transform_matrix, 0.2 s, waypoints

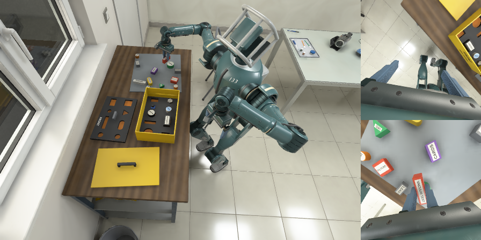R 211 -541 126, 0 0 -100, 44 -90 0, 21. L 348 231 323, 0 0 -100, 0 -100 0, 110. Base. Camera 772 586 1107, -31 -48 -82, -87 49 4
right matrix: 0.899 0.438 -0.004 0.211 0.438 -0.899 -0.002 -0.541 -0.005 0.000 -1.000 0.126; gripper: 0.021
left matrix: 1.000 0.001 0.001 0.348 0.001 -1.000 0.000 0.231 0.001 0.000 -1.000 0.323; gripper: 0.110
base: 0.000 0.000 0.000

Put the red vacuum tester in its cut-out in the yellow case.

right matrix: 0.942 0.335 -0.006 0.245 0.335 -0.942 -0.002 -0.497 -0.006 0.000 -1.000 0.129; gripper: 0.016
left matrix: 1.000 0.001 0.001 0.348 0.001 -1.000 -0.001 0.231 0.001 0.001 -1.000 0.323
